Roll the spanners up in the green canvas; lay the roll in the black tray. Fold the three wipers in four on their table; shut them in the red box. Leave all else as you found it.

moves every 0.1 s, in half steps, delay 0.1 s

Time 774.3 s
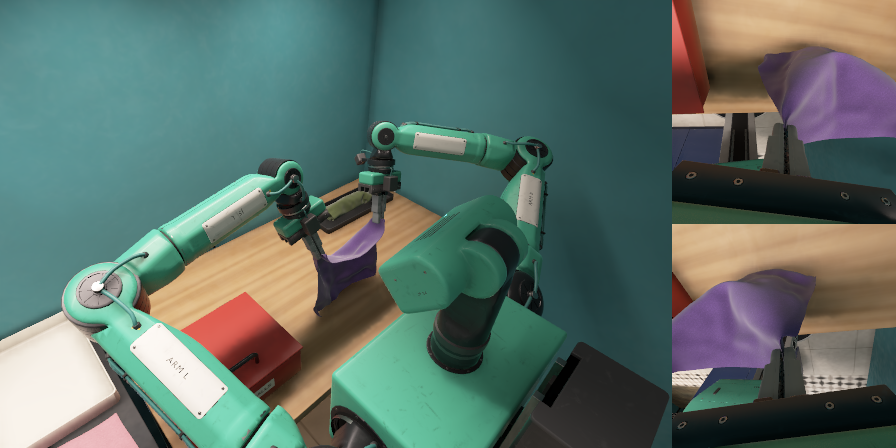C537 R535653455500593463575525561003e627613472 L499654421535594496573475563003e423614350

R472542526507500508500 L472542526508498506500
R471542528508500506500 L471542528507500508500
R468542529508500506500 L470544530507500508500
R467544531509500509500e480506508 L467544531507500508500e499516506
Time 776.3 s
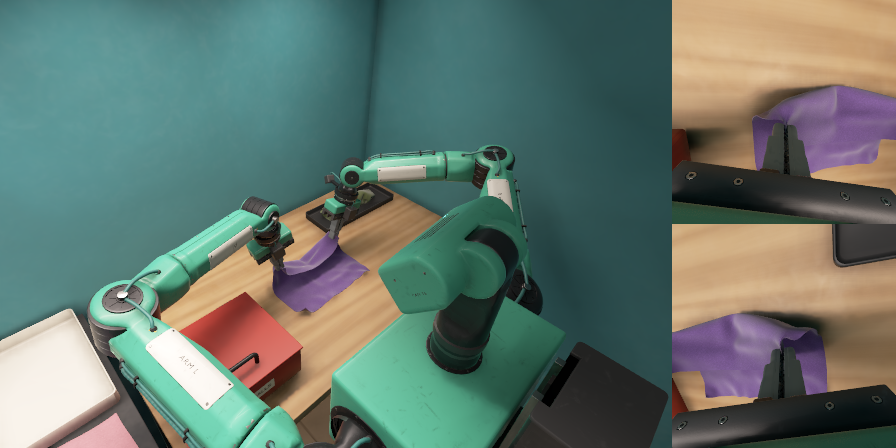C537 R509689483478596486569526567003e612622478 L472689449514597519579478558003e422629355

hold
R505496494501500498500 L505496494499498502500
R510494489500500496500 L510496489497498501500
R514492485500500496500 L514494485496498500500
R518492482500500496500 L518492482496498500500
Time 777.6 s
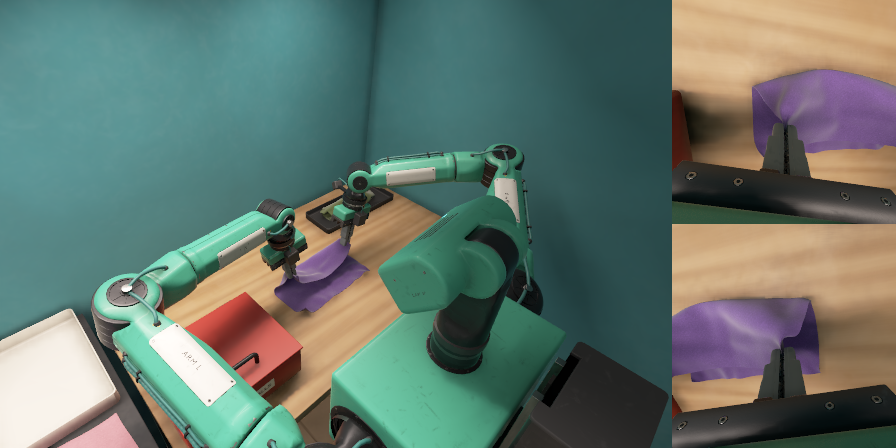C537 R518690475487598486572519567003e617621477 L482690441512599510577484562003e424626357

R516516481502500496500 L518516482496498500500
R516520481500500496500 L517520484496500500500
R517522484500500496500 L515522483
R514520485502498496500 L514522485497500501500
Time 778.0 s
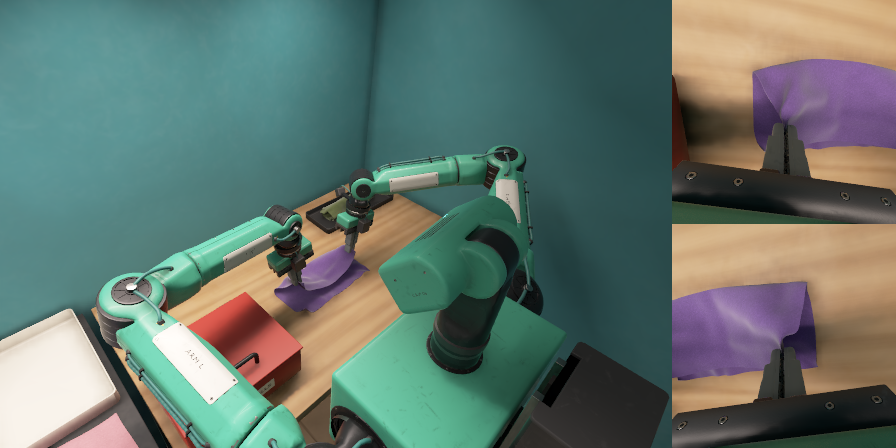C537 R522694471490599487572516567003e619622477 L486694438512599507576487563003e425628358

R511516487502498496500 L511516487496500503500
R507510490502500496500 L508510488
R504504493 L504506493
hold
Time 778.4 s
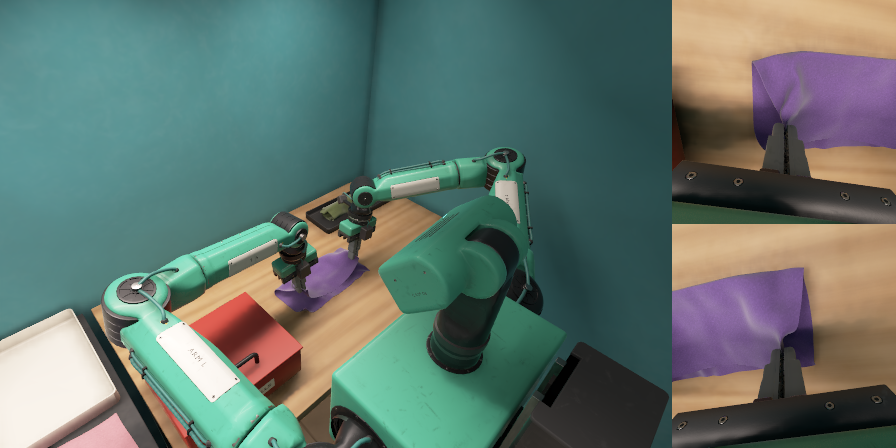C537 R524698470492599488572514568003e619623477 L488698436510599505577489563003e425629359

hold
R501498498
hold
hold
hold
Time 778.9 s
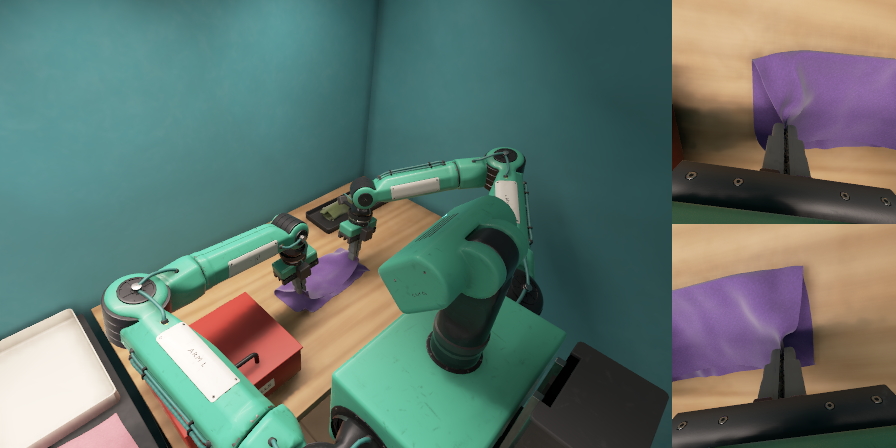C537 R524698469492599488572514568003e619623477 L488698436510599505577489563003e425629359

R503506495501498498500 L506504492498498499500
R506514492502498496500 L511514487496498500500e505502507
R510520489503498495500 L514520485496498500500
R511522487503498495500 L517522484497498501500
R510520489e495500502 L513520486
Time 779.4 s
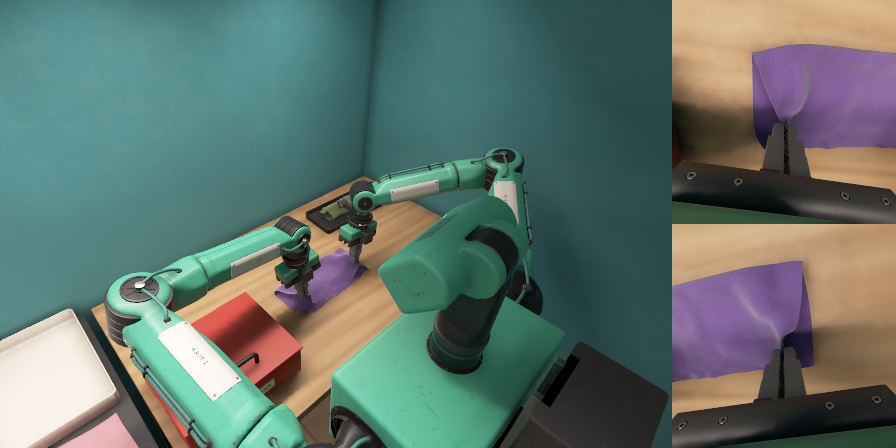C537 R525701468495599489572512569003e618623477 L490701434510599503576490564003e426629360

R506516492501498498500 L510518489497498501500
R504512493 L509514491
R504512493503498499500 L508512493
R503508495503498499500 L504508495499498502500
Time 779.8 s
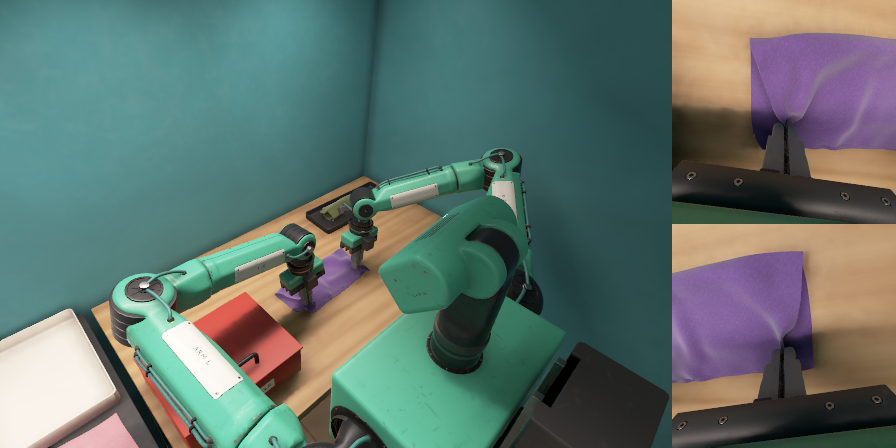C537 R527705467497599489571510570003e617624478 L492705432510600501575492565003e427631362

R502504496 L502504496
R501502498500498500500 L502502496
L500500496
hold
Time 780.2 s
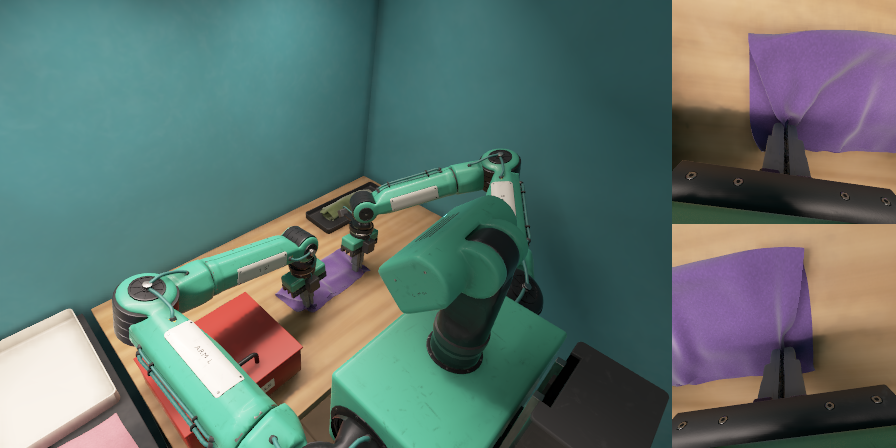C537 R527707467497599490570509571003e617624478 L493707431509600501575493566003e427631362

hold
hold
R503498499500500500510 L497498496500500500510
R506498501500500500519 L495498493500500500519
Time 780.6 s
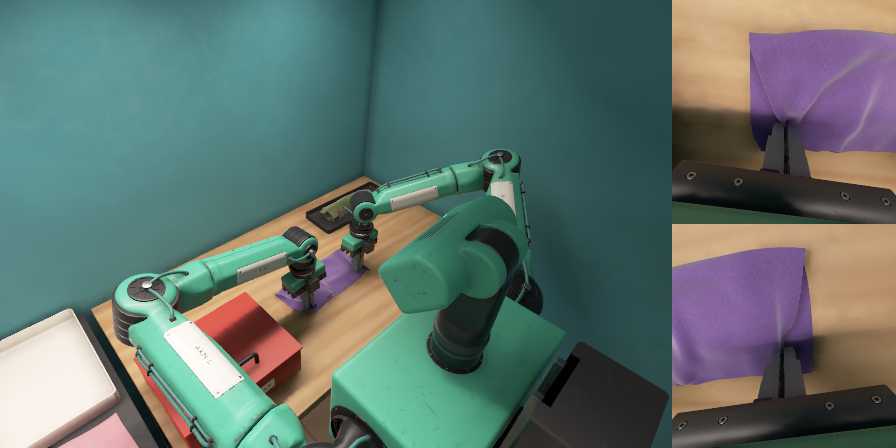C537 R527706467497599490570509571007e617625478 L492707431509600501575493566012e427631362

R509498504 L492500489
R510498507501500498510 L490500488500500500510
R510498507 L490500488
R510496507 L491498487
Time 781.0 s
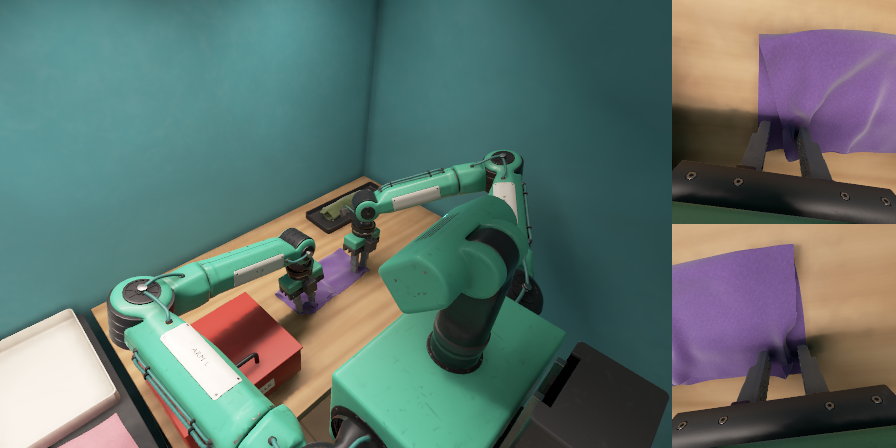C537 R529707468498599490570509571032e619625477 L491707429509600501575493566032e425631360

R510488507 L493488488
R510476507502500501504 L494478490502500501504
R507466504 L493468492
R505462503 L494460490500498500500
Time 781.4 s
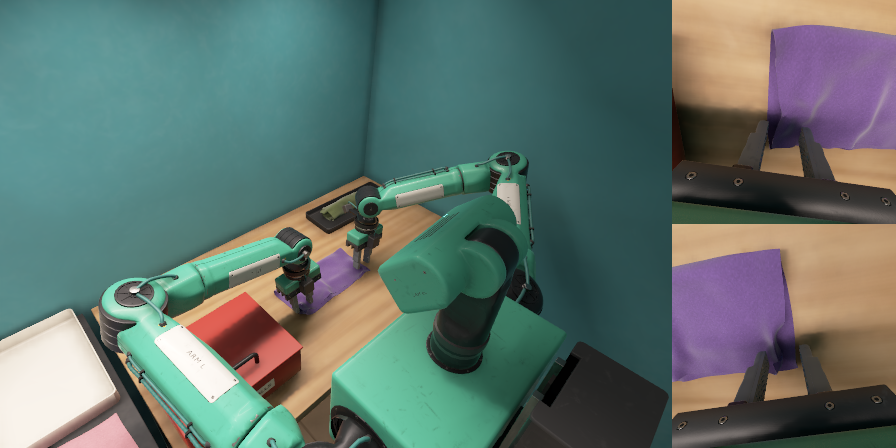C537 R531702470497600491570509571036e623625476 L489703428509600502575492566036e424629357

R500464500504500502500e504486495 L494454490499490497500
R496468498506500505503e507486495 L495452488501482498500
R495470496506500505500 L495450484501478498500
R496472494506500505500 L497446483502476496500e494468479
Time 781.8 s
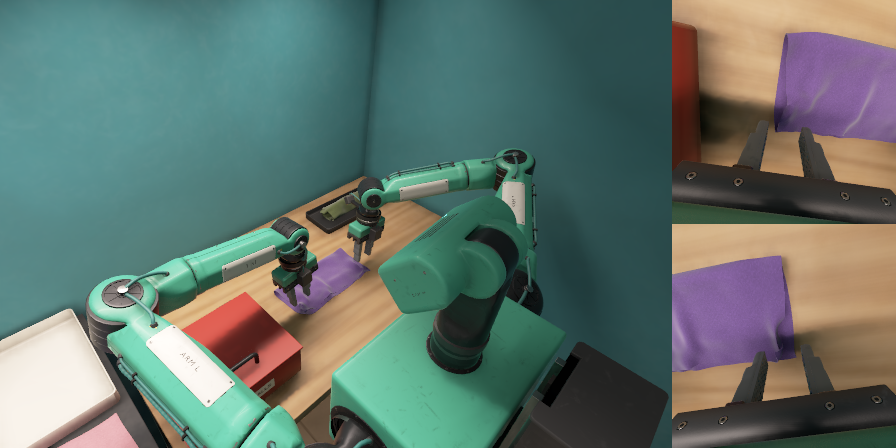C537 R531696470494600494570508571039e625622475 L488693426510599503567491574036e422624354

R493474492508500506500 L496444480502476496500
R490474493508500506503 L497446479501476498500
R489476490509500504500 L495450478499478497500
R489482490509500504503 L494452475500478496500
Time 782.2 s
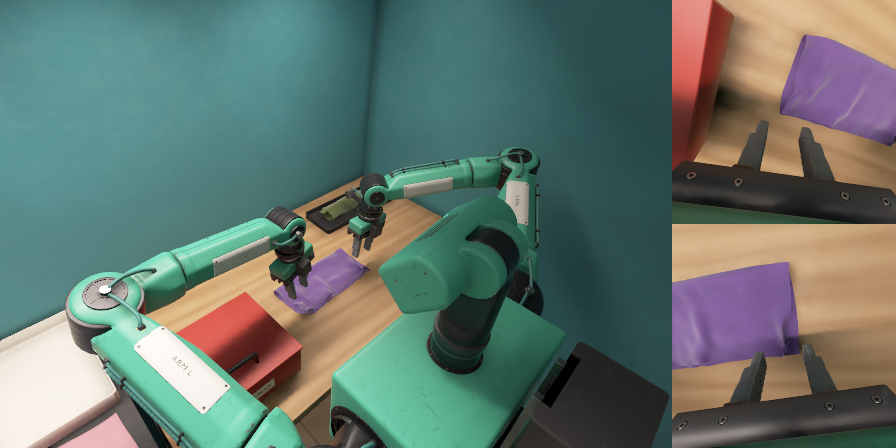C537 R529691469490600500570507571042e626621474 L487682422511599505552490585036e421617348

R487486491506500505500 L489458468501472494500
R485486490506500505500 L484460461502468492500
R480486490509500504500 L479460452503468490500
R476486490511500505505 L475460443503468490500e474482425
